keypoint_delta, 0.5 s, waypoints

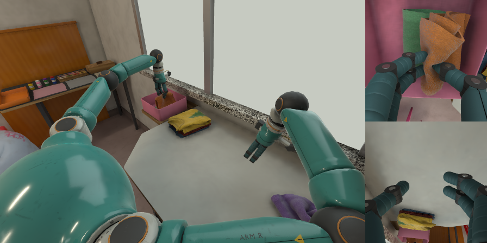R 222 470 478, -16 94 29, -70 10 -71, 49, tips 0 -33 145, 12 32 146, -12 33 146. L -163 487 1022, 0 100 0, 64 0 -77, 5, tips 0 17 146, 12 -5 147, -12 -5 148. Base. Camera 598, -4 56 83, 100 8 0

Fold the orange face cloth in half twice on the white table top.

R500500500503500503497501497i500500500m500500500 L516449480497500503503500496t500485494i500511495m500512494 B500500500
